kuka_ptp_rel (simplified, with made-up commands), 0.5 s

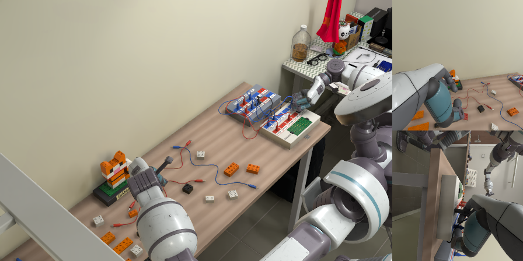R joints 29 65 -3 92 134 -71 -151, 648 -452 54, 73 48 -49, -51 86 9, 7, tips 25 39 134, 26 77 135, 9 54 93. L joints 146 91 -111 114 106 -48 31, 637 399 277, 0 -58 -82, -100 1 0, 10, tips 24 -37 134, 26 -80 135, 8 -54 93. Torso joints 421. Camera -244 1157 1560, 50 -54 -68, -74 -67 -1

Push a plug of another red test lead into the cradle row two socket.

R: PTP_REL {A1 -2.72, A2 -0.20, A3 5.26, A4 1.71, A5 -0.85, A6 -1.65, A7 2.50}
R: GRIP(7.0)
R: SET_thumb({thumb_x -1.0, thumb_y 0.0, thumb_z -0.3})
L: PTP_REL {A1 -3.19, A2 -5.34, A3 -1.87, A4 2.00, A5 -8.09, A6 7.37, A7 11.18}
L: GRIP(8.9)
L: SET_thumb({thumb_x 0.0, thumb_y -1.6, thumb_z -0.5})
L: SET_index({index_x 0.2, index_y 0.9, index_z 0.1})
